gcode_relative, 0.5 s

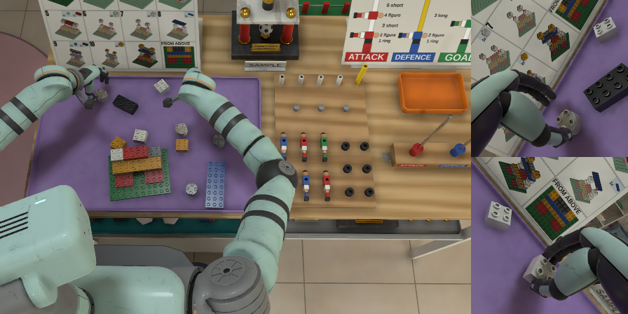R 622 -120 849, 0 0 -100, 99 11 0, 27, tips 13 19 104, 20 58 106, 5 59 105. L 620 145 856, 0 -1 -100, -94 34 0, 44, tips 13 -11 104, 20 -68 106, 5 -68 105. Base. Camera 19 -237 1949, 35 0 -94, 1 -100 0

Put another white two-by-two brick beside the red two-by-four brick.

T1 G91 G1 X-93.9 Y54.5 Z29.8 A0.5 B-0.2 C-0.5 S12.1
T2 G91 G1 X0.0 Y0.0 Z0.0 A0.0 B0.0 C0.0 S44.1
